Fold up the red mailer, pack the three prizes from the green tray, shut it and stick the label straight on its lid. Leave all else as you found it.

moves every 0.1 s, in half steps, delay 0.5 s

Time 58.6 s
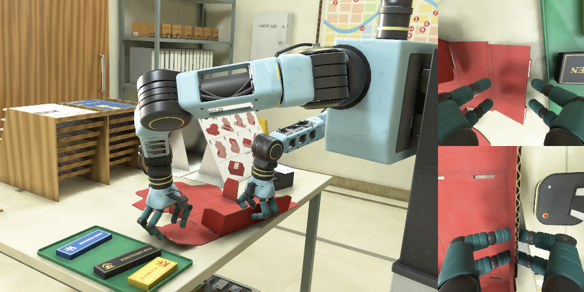C514 R532622544492599507571511430000t519495607i519507607m481507607r481494607e599548579 L473622513513598512430517430057t519537619i519463619m481463619r481536619e478527444

L525428524
L529428527
L534432532r500500501
L539436538
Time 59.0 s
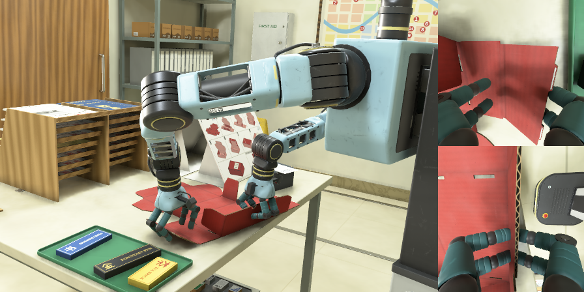C514 R532622544492599507571511430000t519495607i519507607m481507607r481494607e599548579 L479621519512599512430517430057t519537619i519463619m481463619r481537619e478524448

L544444543t500499500e501474531
L549452546r500499500
L552458551
L553466553
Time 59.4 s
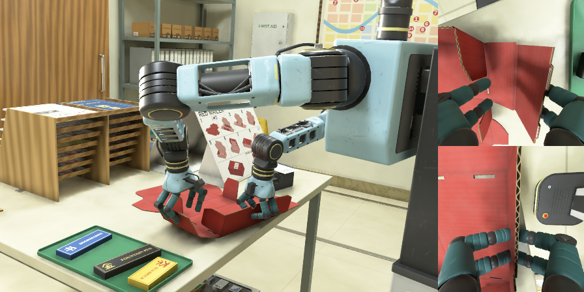C514 R532622544492599507571511430000t519495607i519507607m481507607r481494607e599548579 L483609523512599512430517430058t519537619i519463619m481463619r481537619e477520448

L553474553r500498499
L548484548i500508494m500508494r500492494
L519492517r500499500
Rm500484483r500512494 L484496482i500507494m500507494r500501501
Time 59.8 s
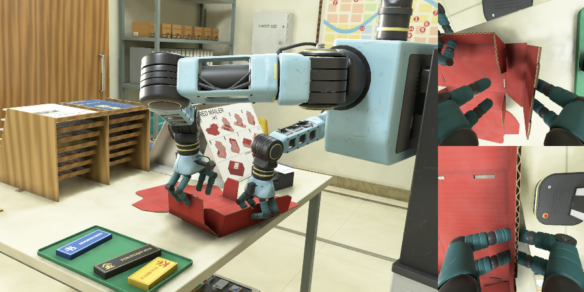C514 R532622544492599507571511430000t519495607i519507607m481507607r481494607e599548579 L490600530512599512430517430058t519537619i519463619m481463619r481538620e478516454

L455498453t500495499i500503501m500503501r500494499e489494450
L444494442e488490438
L442478440t500495497i500502501m500502501r500491496e490484438
L445462444t500497498i500503499m500503499r500494497e492480439
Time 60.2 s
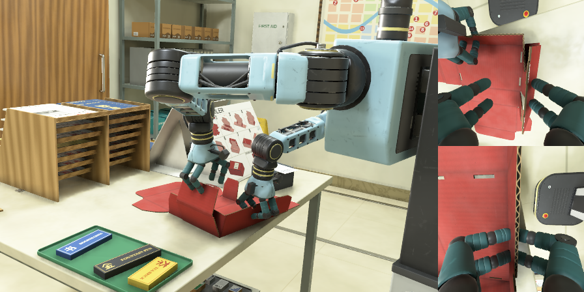C514 R532622544492599507571511430000t519495607i519507607m481507607r481494607e599548579 L498596538512599512430517430053t519537619i519467617m481467617r481534617e479516461

L462462460t500497498i500504498m500504498r500495497
L480476479t500496498i500505497m500505497r500495497
Lt500501498i500498498m500498498r500502498
Lt500499498i500501498m500501498r500498498
